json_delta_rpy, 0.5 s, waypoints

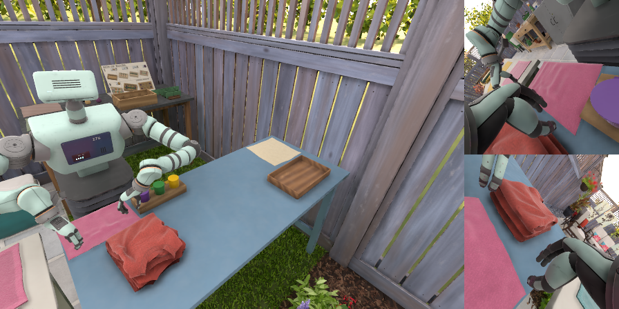R 472 -170 72, 1 1 -100, 92 39 1, 29, tips 13 19 104, 18 59 105, 4 60 105. L 448 40 83, 0 1 -100, 27 96 0, 28, tips 13 -19 104, 18 -60 105, 4 -60 105. Base. Camera 1196 -115 775, -62 57 -53, 66 75 4

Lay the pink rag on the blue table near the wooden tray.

{"right": {"position": {"x": -3.1, "y": 1.2, "z": -5.0}, "rotation": {"roll": -0.4, "pitch": 0.3, "yaw": -2.0}, "thumb": {"thumb_x": 0.2, "thumb_y": -0.1, "thumb_z": 0.0}, "index": {"index_x": 0.0, "index_y": 0.4, "index_z": 0.3}, "middle": {"middle_x": 0.0, "middle_y": -0.5, "middle_z": 0.7}}, "left": {"position": {"x": -3.2, "y": -0.6, "z": -5.9}, "rotation": {"roll": -0.5, "pitch": -0.2, "yaw": -5.8}, "thumb": {"thumb_x": 0.2, "thumb_y": 0.1, "thumb_z": 0.0}, "index": {"index_x": 0.3, "index_y": -0.1, "index_z": 0.0}, "middle": {"middle_x": 0.0, "middle_y": 0.1, "middle_z": 0.0}}}
